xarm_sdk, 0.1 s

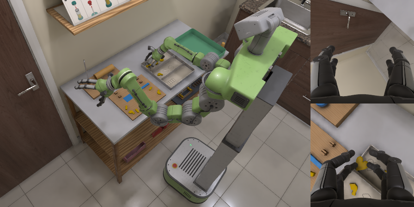R 685 -116 928, 45 30 -84, 55 -83 0, 33, tips 18 -25 146, 18 25 147, -18 19 147, -18 -20 147. L 591 492 1218, 66 38 -65, -58 -29 -76, 126, tips 18 74 147, 18 -74 147, -18 -74 147, -18 74 147. Base. Camera -69 919 2190, 31 -50 -81, -78 -62 8
right.set_servo_cartesian([684.7, -115.7, 928.5, 179.8, -32.9, 33.7])
right.set_gripper_position(224)
right.move_thumb(18.4, -24.6, 146.4)
right.move_index(18.4, 24.6, 146.8)
right.move_middle(-18.4, 19.1, 146.9)
right.move_ring(-18.4, -19.9, 146.9)
left.set_servo_cartesian([590.8, 492.5, 1218.4, -130.2, 1.7, -61.4])
left.set_gripper_position(850)
left.move_thumb(18.4, 74.0, 146.6)
left.move_index(18.4, -74.1, 146.5)
left.move_middle(-18.4, -74.1, 146.5)
left.move_ring(-18.4, 74.1, 146.5)
base.move(0.0, 0.0, 0.0)

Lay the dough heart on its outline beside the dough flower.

right.set_servo_cartesian([684.7, -116.7, 928.9, 179.6, -32.9, 33.7])
right.move_thumb(18.4, -24.2, 146.4)
right.move_index(18.4, 24.2, 146.7)
right.move_middle(-18.4, 14.2, 145.4)
right.move_ring(-18.4, -15.1, 145.4)
left.set_servo_cartesian([590.7, 492.8, 1218.3, -130.2, 1.7, -61.4])
base.move(0.0, -0.1, 0.0)
